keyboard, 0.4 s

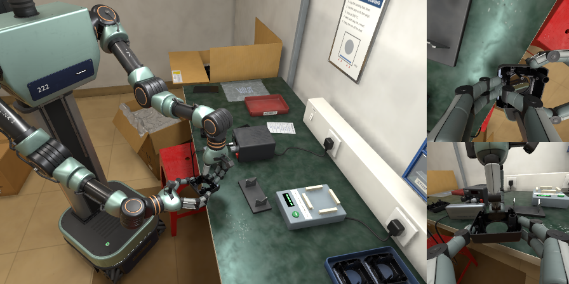R -55 712 609, 80 21 57, 58 1 -82, 73, tips 0 -48 145, 12 42 147, -12 41 146. L -3 703 647, -5 100 -5, -82 -7 -57, 0, tips 0 3 144, 12 -2 145, -12 -2 145. Camera 773, -1 64 77, 100 1 0

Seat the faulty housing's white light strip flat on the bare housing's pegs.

R> x15 L> f2
